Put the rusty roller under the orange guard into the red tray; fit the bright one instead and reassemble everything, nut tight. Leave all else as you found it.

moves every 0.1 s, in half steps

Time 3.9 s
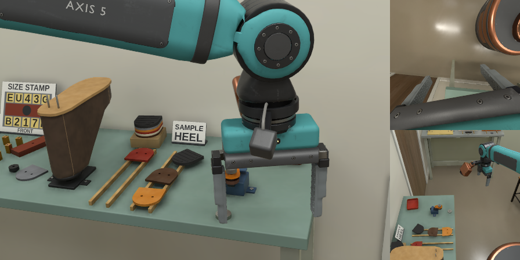C523 R518588384500600500400500498110

R497498499500500500460
R497498514500514500500
R493500539502538499500
R492500571502558499500
R488502596502570499500
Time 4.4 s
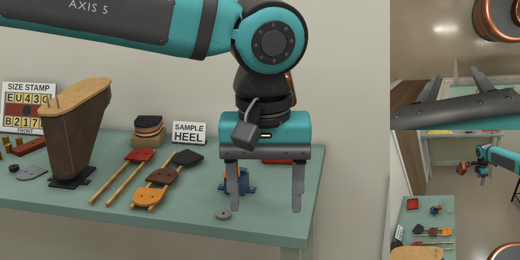C523 R517589391500600500402500520070

R487504616500572500500
R484504625500574500500
R482504632500574500500
R483504634502574499500
R483506634502572499500
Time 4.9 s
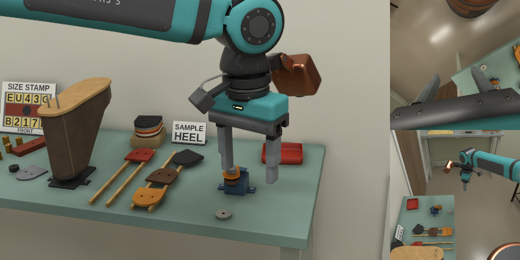C523 R515590418500600500426500567070

R483506634502572499500
R483506634502572499500
R483504634502574499500
R484504631502574499500
R483504628500574500500
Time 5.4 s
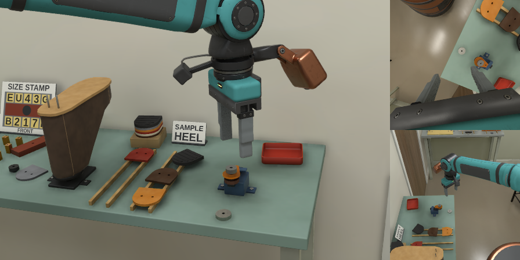C523 R512592446500600500470500595070

R484502614500574500500
R487502598502572499500
R491502569502558499500
R495500538502536499500
hold
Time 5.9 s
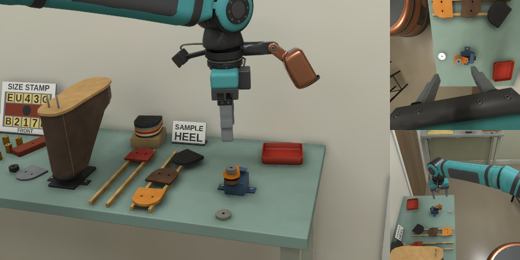C523 R510593463500600500511500599070

hold
R497496499
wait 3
R497496497
R496494495
hold
hold
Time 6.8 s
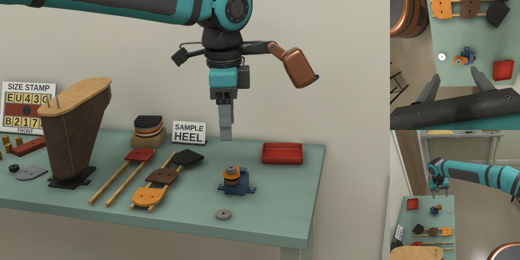C523 R509592463500600500512500599070

hold
R497500499500504500480
R498508501500530500500
R499520503500558500500
R500532506500582500500
R501538508500590500500
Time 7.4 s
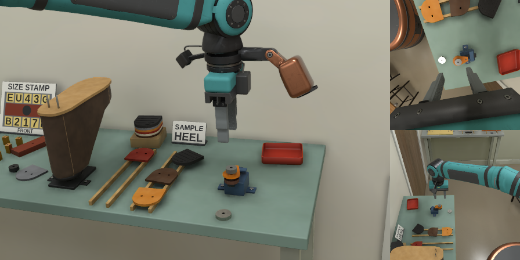C523 R509595463500600500537500593050

R501542508500594500500
R501542508500594500500
R500540506500594500500
R502534506500588500500
R501522502500562500500
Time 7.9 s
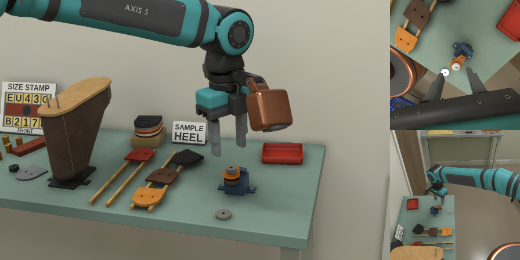C523 R510604465500600500584500554050

hold
hold
R497496499500502500500
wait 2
R499498498
R499502498502520499485
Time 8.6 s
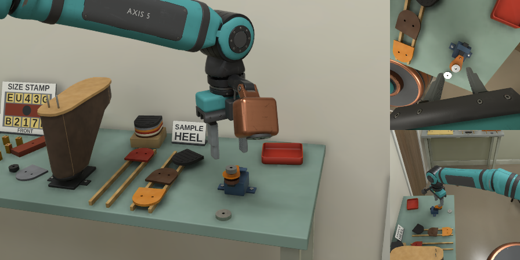C523 R510606466500600500593500536050

R499512498502554499500
R499522498500590500500
R499530498500616500500
R499532498500628500500
R499530498500628500500
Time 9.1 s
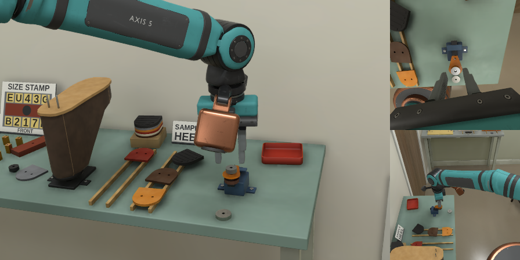C523 R510611466500600500597500476035

R499526498501604502500
R499522498501564502500
R499514498
R499506498500508500500
hold
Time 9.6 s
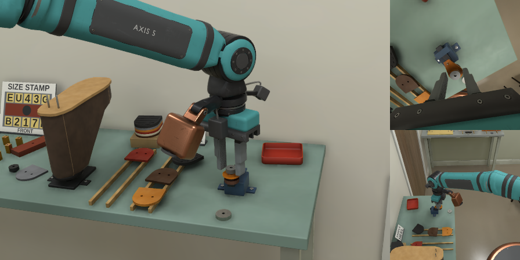C523 R511615465500600500575500434035

hold
hold
R497498499500500500465
hold
hold
hold
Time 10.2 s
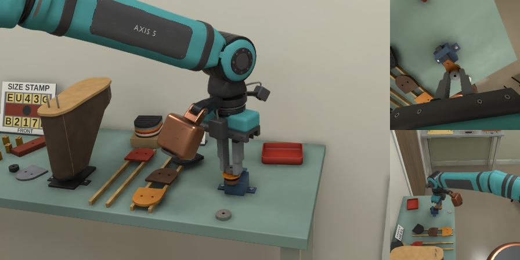C523 R511615465500600500575500434022

R497498499502492499500
R497498499502454499500
R497496499500410500500
R499496498500374500500
R497496499500360500500
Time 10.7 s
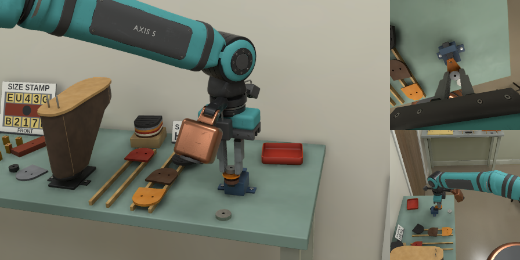C523 R511615465500600500591500459022

R497496499500358500500
R497496499500358500500
R497496499502358499500
R497496499502358499500
R497496499502358499500
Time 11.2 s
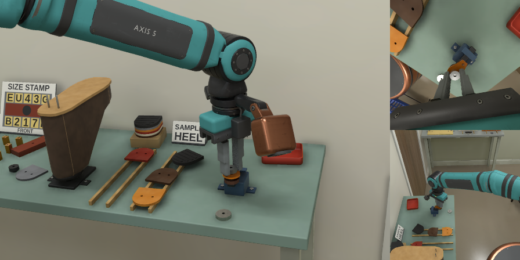C523 R511615465500600500576500565022

R497496499500358500500
R497496499500358500500
R497496499502358499500
R497496499502358499500
R497496499502360499500
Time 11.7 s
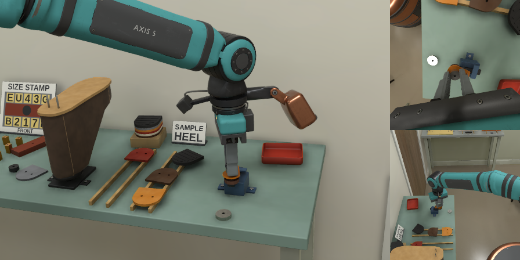C523 R511615465500600500493500600022

R497496499500360500500
R497496497500360500500
R497496497500358500500
R497496497500358500500
R497496497500358500500
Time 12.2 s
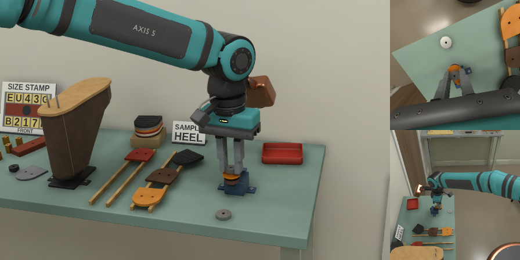C523 R511615466500600500407500537022

R497496497500358500500
R497496497500358500500
R497496497500358500500
R497496497500360500500
R499496496500360500500
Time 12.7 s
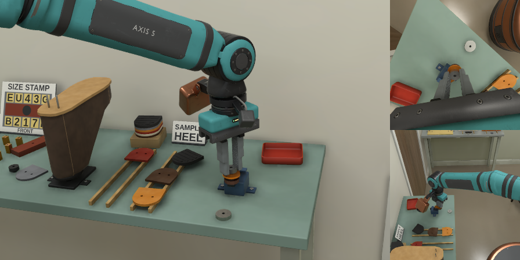C523 R511615466500600500421500439022

R499496498500360500500
R499496498500358500500
R499496498500358500500
R499496498500366500500
R499496498499404498500
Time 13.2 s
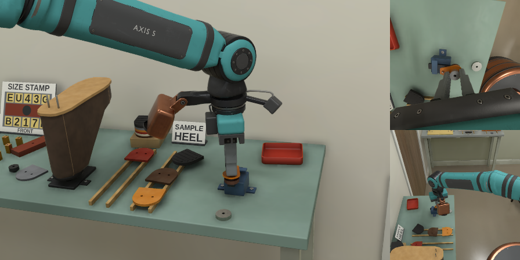C523 R511615465500600500510500401022

hold
R499496498500482500500
R499496498500496500500
hold
hold
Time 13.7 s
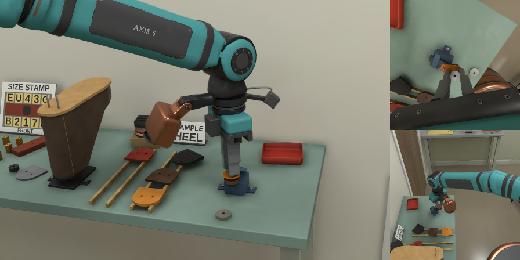C523 R511615465500600500533500405022

R499496498500500500510
hold
hold
hold
R497498499499526498500
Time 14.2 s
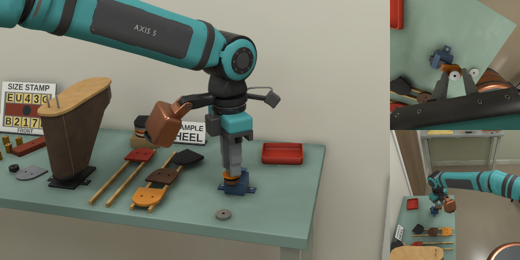C523 R511615465500600500532500405032

R497498499500568500500
R497496499500610500500
R497496499500632500500
R499496498500640500500
R499498498502642499500
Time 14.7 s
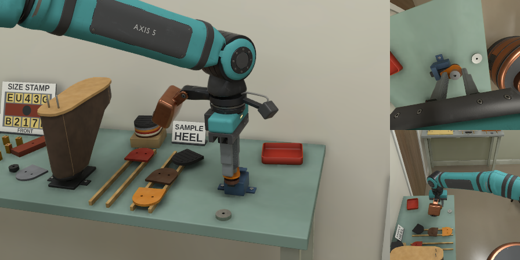C523 R511615465500600500454499411032

R499498498502642499500
R497498499502642499500
R497496499500640500500
R497496499500640500500
R499496498500640500500
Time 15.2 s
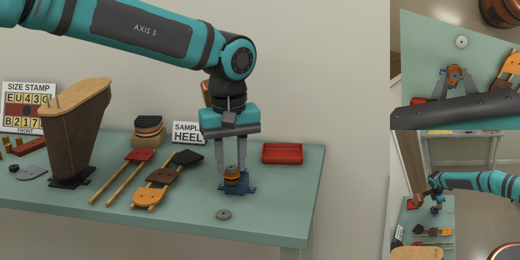C523 R511615465499600500400499493032

R499498498500642500500
R499498498499642498500
R497498499499642498500
R497496499499642498500
R497496497500642500500
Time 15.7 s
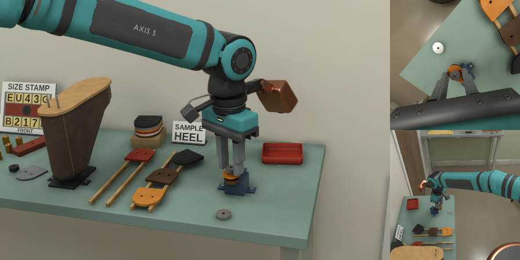C523 R511615465500600500443500582032

R497496499500640500500
R499498498500640500500
R497498499499640498500
R499498498500642500500
R497496499500642500500
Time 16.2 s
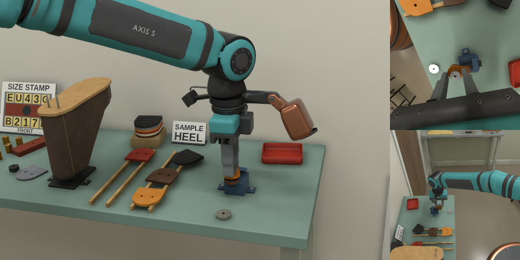C523 R511615465500600501541499591032

R499496498500642500500
R499496498498640501500
R497498499498640501500
R497498499500642500500
R497498499500642500500
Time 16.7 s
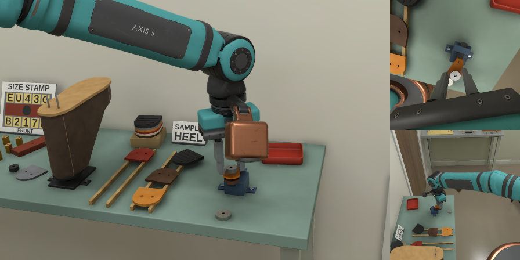C523 R510615465501600500599499512032

R499496498501642502500
R499496498501640502500
R499498498501616502500
R499498498500572500500
R497498499500532500500
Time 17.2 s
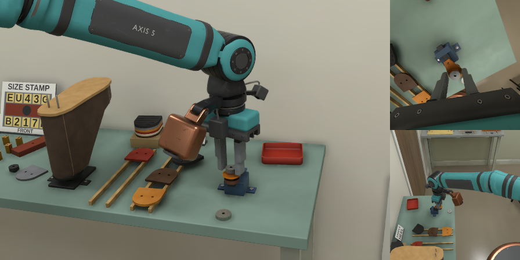C523 R511615465500600500577500436032

hold
R497496499
hold
R499496498500500500469
hold
hold
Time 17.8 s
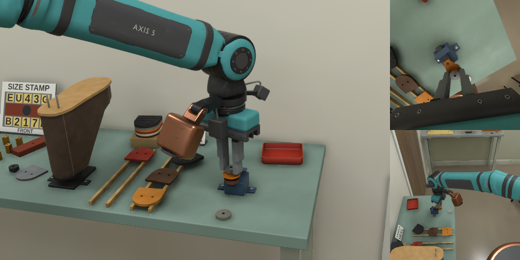C523 R511615465500600500575500434022

hold
R497498499500492500500
R497498499500454500500
R497498499500410500500
R497498499500376500500
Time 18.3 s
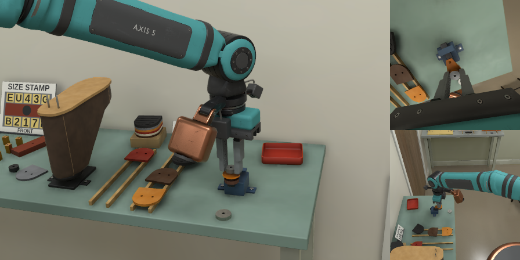C523 R511615465500600500591500460022

R497498499500362500500
R497496499500358500500
R497496499500358500500
R497496499502358499500
R497496499502358499500
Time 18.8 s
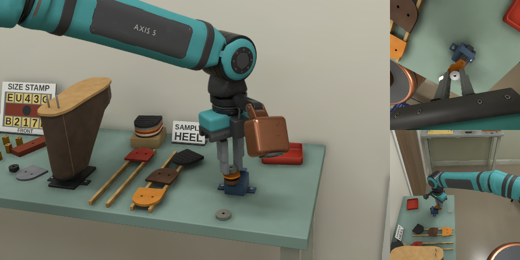C523 R511615465500600500582500557022

R497496499502358499500
R497496499500358500500
R497496499502358499500
R497496499502356499500
R497496499502356499500
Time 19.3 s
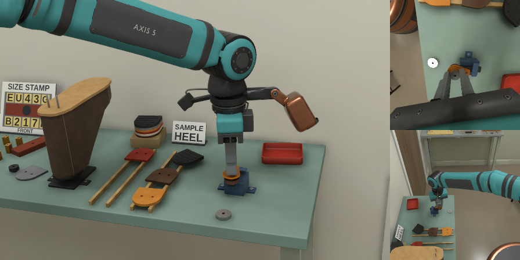C523 R511615465500600500494500600022

R497496499500356500500
R497496499500358500500
R497496499502358499500
R497496497502360499500
R497496497500358500500
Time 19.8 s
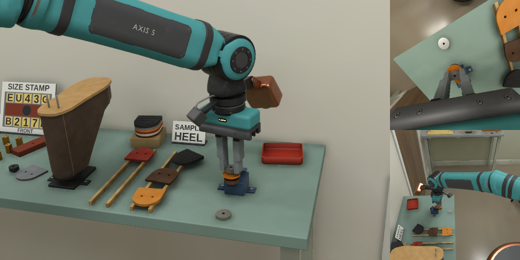C523 R511615465501600500411500546022

R497496497500358500500
R497496497500358500500
R497496497500360500500
R497496497500360500500
R497496497500358500500
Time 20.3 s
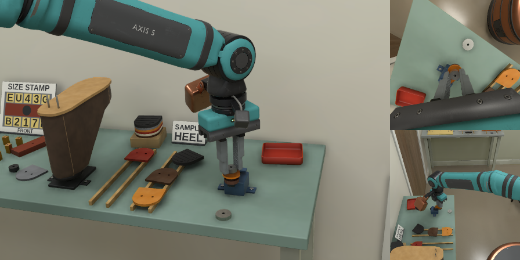C523 R511615465500600501415500448022

R497496499500358500500
R499496498500358500500
R499496498500360500500
R499496498499358498500
R499496498499366498500
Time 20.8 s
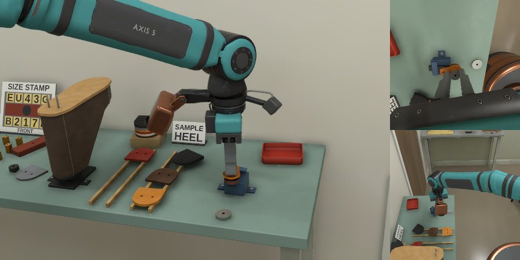C523 R511615465500600500501500400022

R499496498499404498500
R497496499500448500500
hold
hold
hold
hold
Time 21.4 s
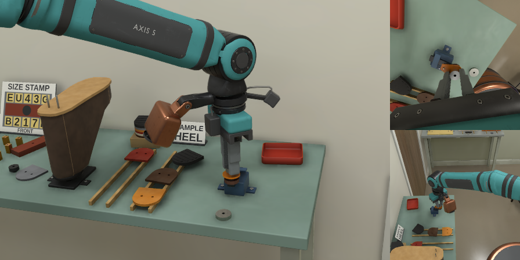C523 R511615465500600500533500405022

R499496498500500500510
hold
hold
hold
R497498499500526500500
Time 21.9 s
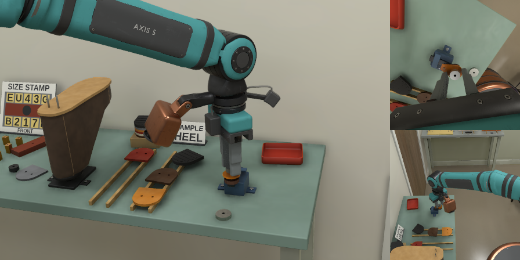C523 R511615465500600500533500406032

R497498499500568500500
R497498499500610500500
R499496498500632500500
R499496498500640500500
R499496498500642500500
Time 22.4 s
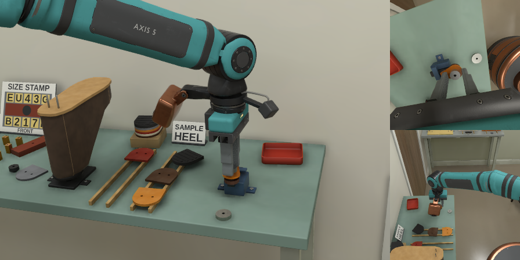C523 R511615465499600500454500411032

R497498499502642499500
R497498499502642499500
R497498497502642499500
R499496496500642500500
R499496498500640500500
